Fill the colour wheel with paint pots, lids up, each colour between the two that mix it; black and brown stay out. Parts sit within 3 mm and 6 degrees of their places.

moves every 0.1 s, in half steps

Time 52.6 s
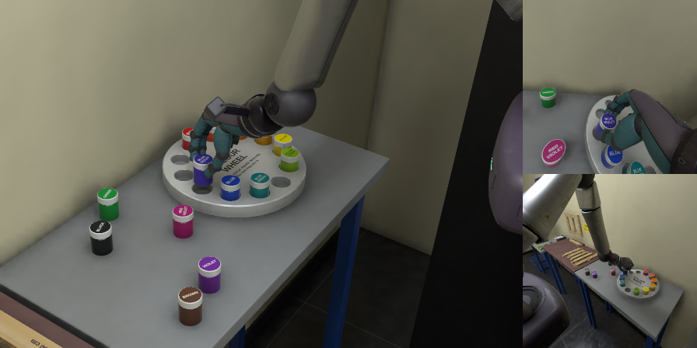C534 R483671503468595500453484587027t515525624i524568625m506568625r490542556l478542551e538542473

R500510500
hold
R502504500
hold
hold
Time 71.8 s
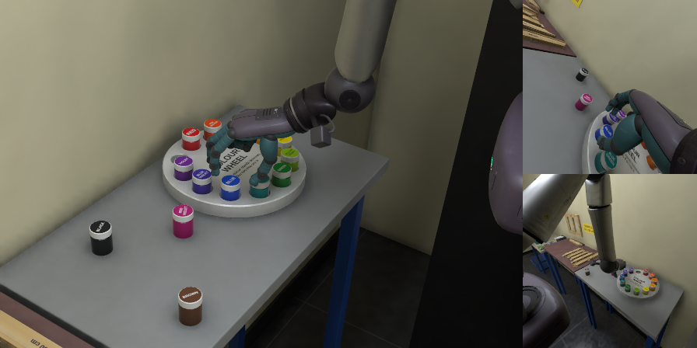C534 R495667490472596505404472509050t515514624i524579625m506580625r490540564l479539559e547538486

R415508424497498505500r500500502l500500501
R432510437r500500502
R454510460498498502500
R473510474
R488508488
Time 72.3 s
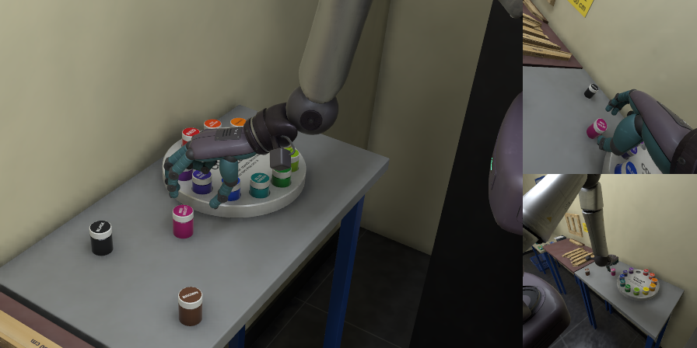C534 R481669478470595502405470508050t515514624i524579625m506580625r490540566l478539560e540542478

hold
hold
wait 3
R504498501
R505498503
hold
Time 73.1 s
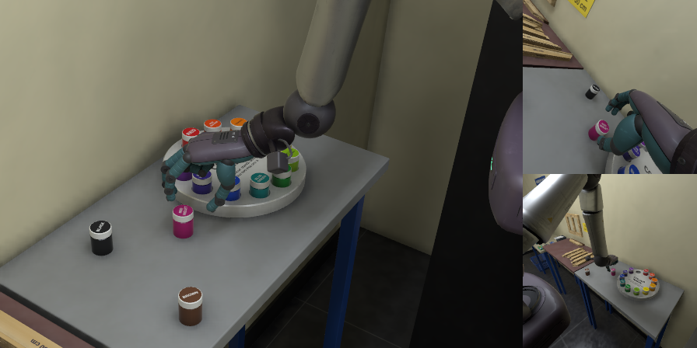C534 R480670477470595502405470508050t515514624i524579625m506580625r490540566l478539560e540543478

hold
hold
hold
R493504507
R486512513
R481532518500502502500
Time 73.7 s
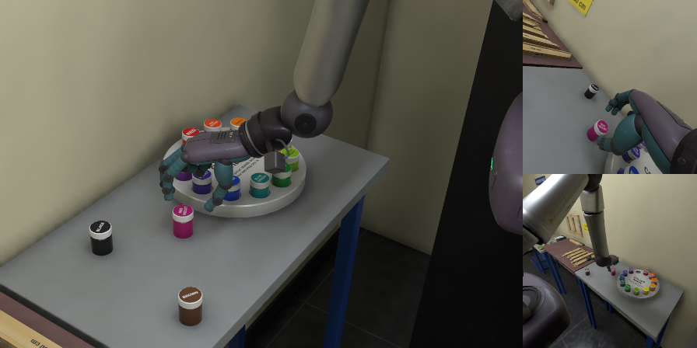C534 R479671479470595502405470508050t515514624i524579625m506580625r490540566l478539560e539544479

R484550515
R490552512
R497544507t500506500i500494500m500495500
R500528502t500512500i500488500m500489500
R504516499t500512500i500488500m500489500
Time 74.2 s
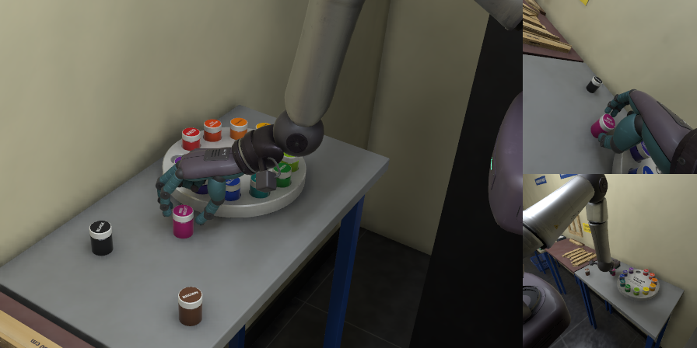C534 R477680480469595503405469509035t515522624i524571625m506572625r490540566l478539560e535553481

R502506500t500507500i500497500
Rt500502500i499500500m500500499r500500499
Rt501507498i499497499m500499499r500500497l501500498
Rt501512497i499493498m500496498
Rt501509498i499494499r500500497l501500497
Rt501510498i499492499m500493499r500500497
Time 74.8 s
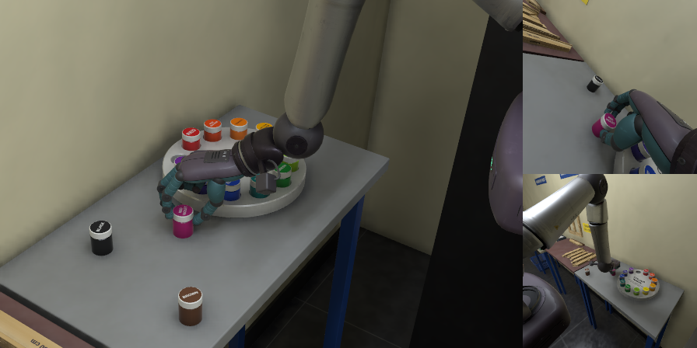C534 R477681480469595503405469509029t515525624i524569625m506570624r490540563l479540557e535554481

R502490500t501511498l501500498
R502474502500502500500r500500497l500500498
R500450512500508500500t501513497l500500498
R499422529500518500500
R496412556500528500500r500501497l500501498
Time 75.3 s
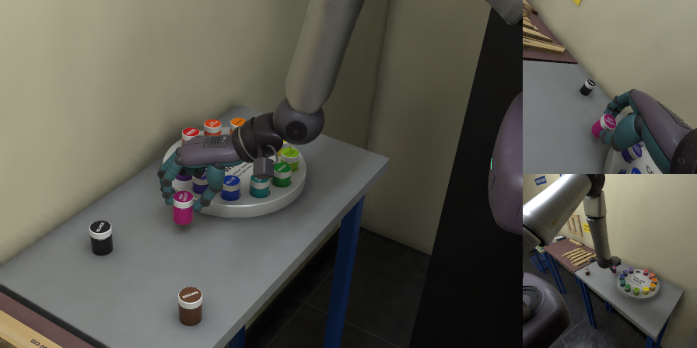C534 R477672483470595504406469514029t515525624i524568625m506568625r490540559l479540554e537548480

R491418585500536500500
R489438608500542500500
R488458624500544500500r500501499l500501498
R487476628500544500500
R487486632500544500500
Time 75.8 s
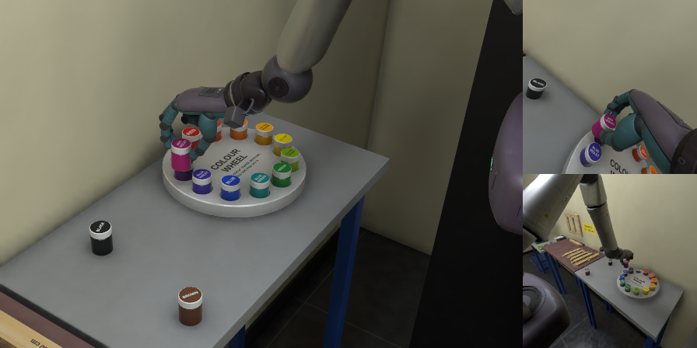C534 R474662505472595513414470540029t515525624i524568625m506568625r490541557l478541551e542539478

R488500624500540500500t501514497i499493498r499501499
R490512614500534500500
R493528585500524500500r500501499
R497542551
R500544522
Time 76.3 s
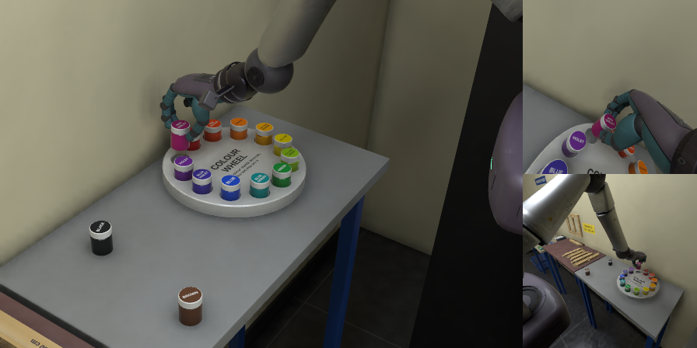C534 R471667524476595517423470556029t515525624i524568625m506568625r490542556l478541551e539545481

R501538506
R502526500
R502518498
R502510498
hold
